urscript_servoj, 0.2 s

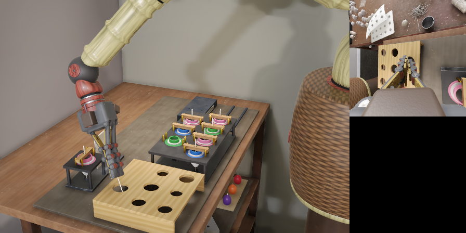R joints -21 63 13 60 30 67 -86, 598 362 107, -47 32 -83, 88 7 -47, 1. Torso joints 419. Base. Camera 89 1158 687, 36 -84 -41, -92 -39 0
servoj([-0.3748, 1.1040, 0.2260, 1.0542, 0.5284, 1.1724, -1.4948])
rq_move(254)
set_torso([0.419])
set_base([0.000, 0.000, 0.0000])

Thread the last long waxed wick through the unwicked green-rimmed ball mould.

servoj([-0.4128, 0.9856, 0.2748, 1.1682, 0.4877, 1.0007, -1.4701])
rq_move(255)
set_base([0.000, 0.000, -0.0003])
